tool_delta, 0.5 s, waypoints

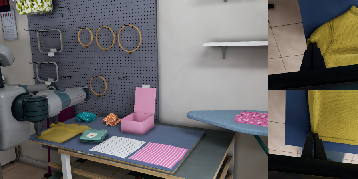R -676 620 1697, 0 100 0, 87 0 -49, 5. L -625 616 1930, 0 100 0, 87 0 -49, 2. Base. Camera 657, -1 20 98, 100 4 0

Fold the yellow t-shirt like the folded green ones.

R500502495500500501502 L500509476500499501501 B500500500
